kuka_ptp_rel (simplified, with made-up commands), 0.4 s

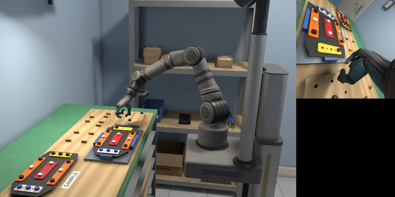R joints 51 25 30 100 30 47 -88, 498 -95 69, 0 0 -100, 72 70 0, 10, tips 15 23 91, 14 56 92, 5 37 62. Torso joints 496. Base. Camera 155 1283 608, 15 -94 -30, -99 -16 1

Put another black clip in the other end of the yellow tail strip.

PTP_REL {A1 4.17, A2 4.66, A3 -2.27, A4 -3.55, A5 -0.96, A6 3.00, A7 -5.84}
GRIP(10.4)
